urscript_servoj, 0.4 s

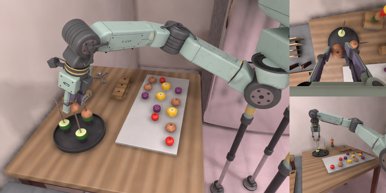R joints 39 111 -80 73 -92 96 65, 877 -42 193, 33 -19 -93, -51 -86 -1, 40. Torso joints 613. Base. Camera 730 498 613, -13 -77 -62, -98 18 -2
servoj([0.6867, 1.9440, -1.4024, 1.2821, -1.6078, 1.6697, 1.1403])
rq_move(170)
set_torso([0.613])
set_base([0.000, 0.000, 0.0000])

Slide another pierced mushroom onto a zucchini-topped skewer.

servoj([0.7309, 1.8439, -1.4819, 1.4201, -1.6748, 1.5643, 1.2312])
rq_move(172)
